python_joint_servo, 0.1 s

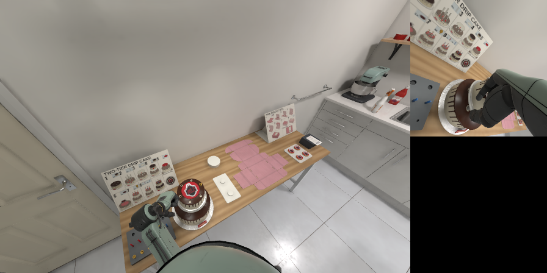R joints -57 -5 120 -35 -95 25, 384 253 1018, 6 -32 -95, 96 28 -3, 15, tips 20 32 149, 20 80 150, 8 52 89, -13 48 80. Torso joints 829. Base. Head 13 42. Camera 111 18 1816, 72 17 -67, 22 -97 0
arm.servo_j([-0.997, -0.090, 2.100, -0.612, -1.657, 0.432])
arm.gripper.move(0.015)
arm.move_thumb(0.020, 0.032, 0.149)
arm.move_index(0.020, 0.080, 0.150)
arm.move_middle(0.008, 0.052, 0.089)
arm.move_ring(-0.013, 0.048, 0.080)
torso.move(0.829)
base.move(0.000, 0.000, 0.000)
head.move(0.224, 0.734)

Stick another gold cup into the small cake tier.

arm.servo_j([-1.137, -0.077, 1.950, -0.674, -1.706, 0.715])
arm.move_thumb(0.019, 0.033, 0.149)
arm.move_index(0.020, 0.079, 0.150)
arm.move_middle(0.008, 0.053, 0.089)
head.move(0.223, 0.734)
